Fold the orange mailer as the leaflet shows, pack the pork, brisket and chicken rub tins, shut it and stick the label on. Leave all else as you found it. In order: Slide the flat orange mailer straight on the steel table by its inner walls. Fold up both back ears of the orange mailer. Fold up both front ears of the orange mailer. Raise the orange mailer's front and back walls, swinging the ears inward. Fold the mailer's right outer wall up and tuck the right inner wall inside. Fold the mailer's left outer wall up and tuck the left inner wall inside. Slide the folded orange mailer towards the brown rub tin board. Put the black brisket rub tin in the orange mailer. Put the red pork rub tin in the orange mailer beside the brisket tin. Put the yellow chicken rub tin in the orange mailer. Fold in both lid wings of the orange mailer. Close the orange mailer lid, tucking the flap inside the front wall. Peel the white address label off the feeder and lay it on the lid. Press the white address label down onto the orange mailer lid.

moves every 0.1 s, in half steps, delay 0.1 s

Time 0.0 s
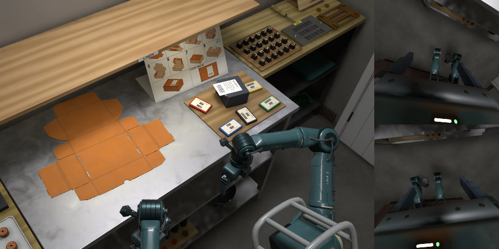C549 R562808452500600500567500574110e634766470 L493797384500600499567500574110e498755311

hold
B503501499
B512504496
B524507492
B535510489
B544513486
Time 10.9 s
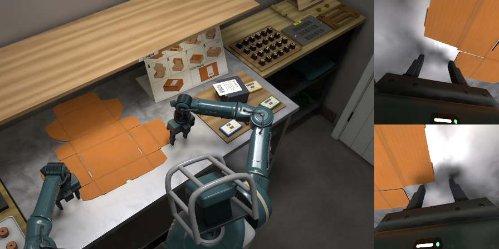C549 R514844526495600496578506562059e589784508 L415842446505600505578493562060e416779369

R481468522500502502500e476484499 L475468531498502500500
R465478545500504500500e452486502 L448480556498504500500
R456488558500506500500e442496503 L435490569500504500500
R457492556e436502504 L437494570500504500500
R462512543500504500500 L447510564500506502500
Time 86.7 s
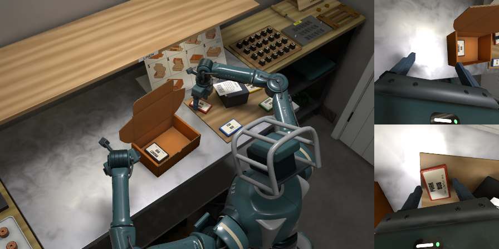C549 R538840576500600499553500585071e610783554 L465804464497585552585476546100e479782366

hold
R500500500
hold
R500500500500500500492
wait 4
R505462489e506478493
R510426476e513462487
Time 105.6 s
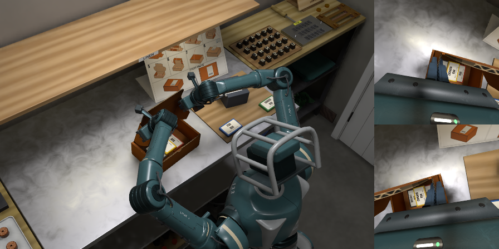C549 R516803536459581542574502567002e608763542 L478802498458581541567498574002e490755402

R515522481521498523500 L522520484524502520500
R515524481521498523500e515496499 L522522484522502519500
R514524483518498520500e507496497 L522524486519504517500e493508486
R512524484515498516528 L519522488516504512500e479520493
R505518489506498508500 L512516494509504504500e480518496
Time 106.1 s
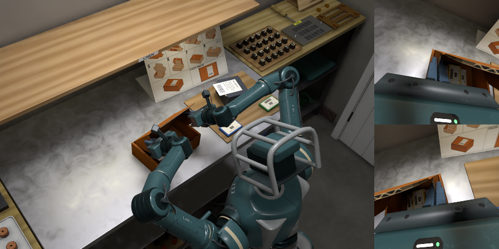C549 R521808531443559558573504568002e612762542 L483808493441558556568497574002e491754395

hold
L504506501
R500500502500500500500
hold
R505496497
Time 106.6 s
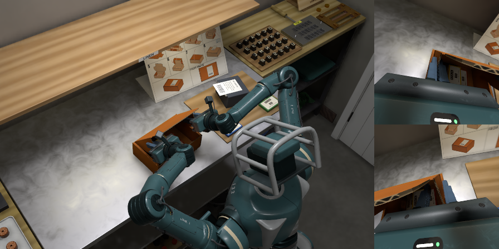C549 R521810530441554559573504569030e612762542 L484809492440553560568496573002e489755395

R527476481498500498500
R551460473495498495500
R560464505487498487500
R556474550480498479500
R550474571477498474500
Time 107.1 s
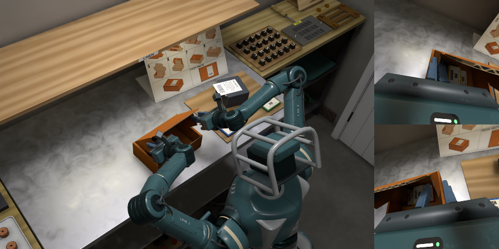C549 R532803529444562555572504569030e626763544 L485809492440553560569496572002e489755395

R536466568477498474540
R506446544479500475540
R479426520479498475540e458464478
R462416504479498475540
R457422492479498475540
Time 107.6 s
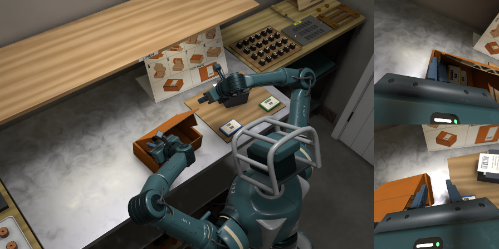C549 R536791541459582540572502570050e628763544 L485809492440553560569496573002e490755395

R451452464479498477540
R444482438479498477540
R444502428479498475532
R443508424481498477500e406488452
R445510424489500487500e425490452
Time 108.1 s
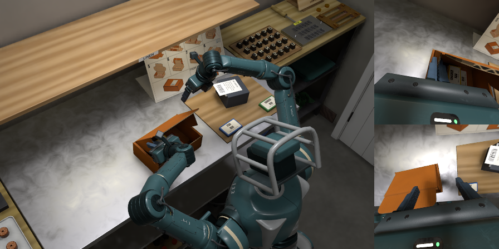C549 R523780530480596520570500571095e602755534 L485809492440553560569496573002e490755395

R447512425e440494456
R450520423e450498460
R455526426e457500464
R466524441e467500472
R479520458e478502481
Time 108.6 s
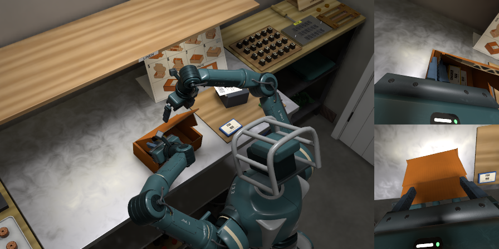C549 R509784509485598515571500571109e585754522 L485809492440553560569496572002e490755395

R491512477e490502492
R497504493498500500500e498500498
hold
hold
L500508500499500496528
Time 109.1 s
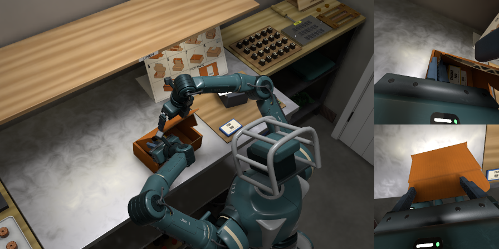C549 R506787503485598514571500571109e582754519 L485809492440553560569496572002e489755395

hold
hold
hold
R500500500
hold
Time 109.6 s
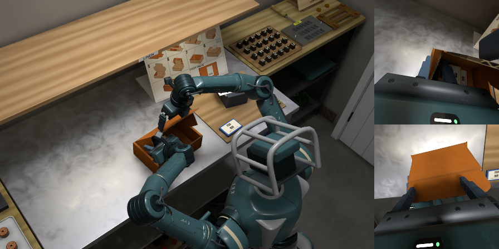C549 R506787503485598514571500571109e582754519 L485810492441554560569495572030e489756395

L503498497
L516484483
L525472469498500500500
L512472458494504492500
L490480455489508485470e485528431
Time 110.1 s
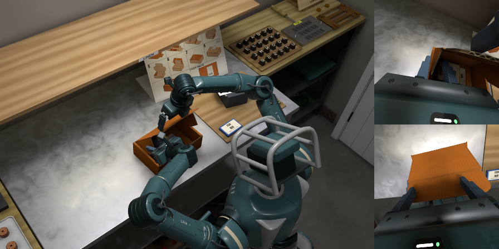C549 R506787503485598514571500571109e582754519 L488807489441555559569495573030e490755391

L464494459484512480500
L451504464479514475500
L445508471479514473500
L445512481479514473500
L451518507477514474500
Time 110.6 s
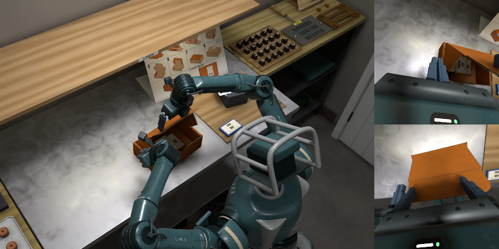C549 R506787503485598514571500571109e582754519 L479805478461574555575491565000e485765375

L463522535477514474500
L472524551477516474500
L477524554479516475500
L485526556479514475500
L492528554479514475500
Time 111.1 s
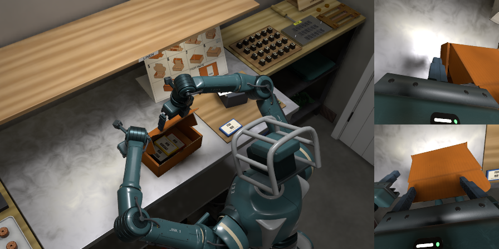C549 R506787503485598514571500571109e582754519 L469811487490591540581484556000e479769391

L505536548479514473500
L517540541481512475500
L518536529484510480500e504518564
L516526518489508485500
L508514508494504492500
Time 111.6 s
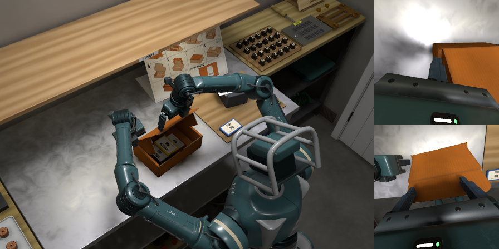C549 R506787503485598514571500571109e582754519 L471820499517596522583474550000e478774415

hold
L500500500500500500500
hold
L498504500
L500526502
R505504497 L502546502
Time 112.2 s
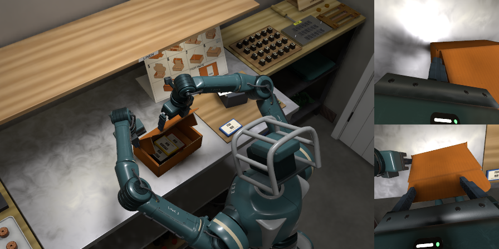C549 R506787503485598514571500571109e582754519 L473822500520596519583473549000e479776418

R523526481497504495500 L500536500
R539550464492506492500
R540566460490504490500
R534572467490502490500
R525576473488500489500
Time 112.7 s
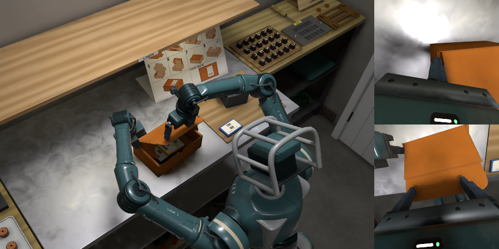C549 R513796496490599511573500569109e585755523 L473824501520596521583472549000e478777417

R519578478488500489500e496522520
R514580483490500490500
R509574486490500492500
R505546479493500494500
R505522468
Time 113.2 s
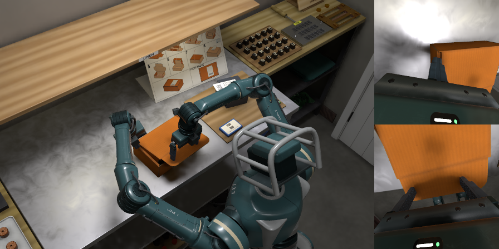C549 R519817490499600501573500568109e584761529 L473824501520596521583471548000e478777417

R509528467
R515548477
R510562490e495510505
R500564498e491514504
R498564500e487518505
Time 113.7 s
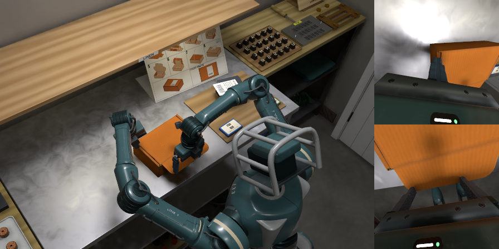C549 R522827483499600501573500569109e581763529 L473824501520596521583471548000e478777417

R498562502
R498540502
hold
hold
hold
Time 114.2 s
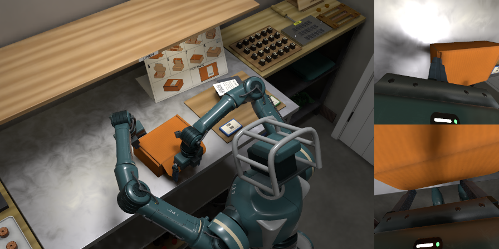C549 R523838482499600500573500569109e579767530 L473824501520596521583471548000e478777417

R489486514
R483468523
R475452529
R468444534
R466446533
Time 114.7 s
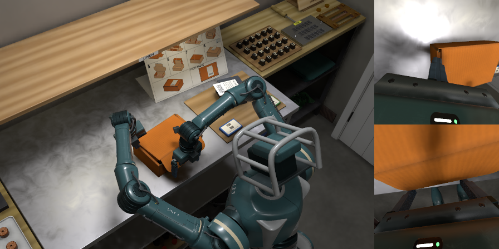C549 R521833485500600500572500569109e580766530 L473824501520596522583471549000e478777417

R468458532
R463476537
R460496540e491506496
R471508530e492504498
R484512515
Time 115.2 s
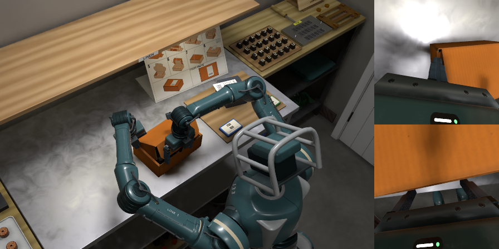C549 R513824493500600500572500569109e579766530 L473824501520596521583471549000e478777417

R492510506
hold
R497504503
hold
L500532500
L498512498497498495500
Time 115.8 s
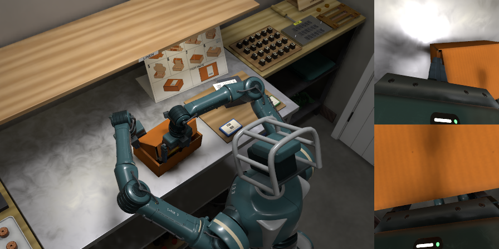C549 R511825495500600500572500569109e578767530 L473824501520596521583471549000e478777417

L497488495502494490500
L495464495505492489500
L501444496507490487500e505484487
L528442504510488484500
L553446512511486480500
